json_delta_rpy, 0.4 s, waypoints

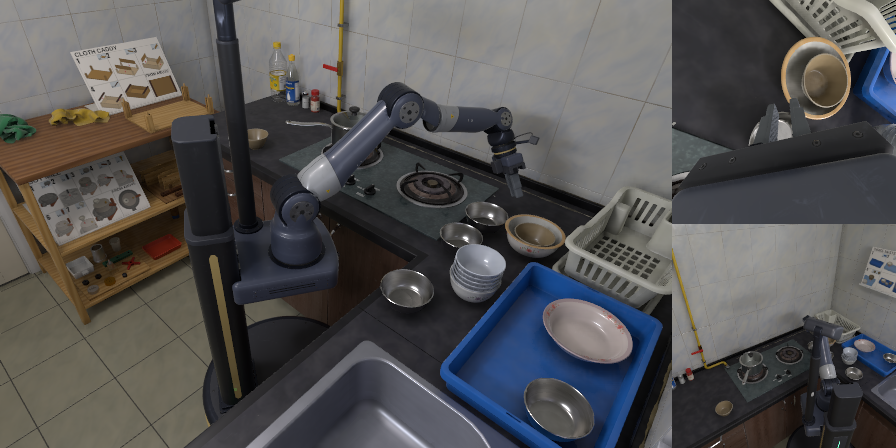R 726 -39 129, 25 -46 -85, -21 -88 42, 19. Base. Camera -116 -963 818, 23 77 -59, 96 -27 2

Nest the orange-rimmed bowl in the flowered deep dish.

{"arm": {"position": {"x": 23.8, "y": -30.7, "z": -48.1}, "rotation": {"roll": 0.3, "pitch": 0.2, "yaw": -0.4}}, "base": {"forward": 0.2, "left": -0.2, "turn_left": 0.0}}
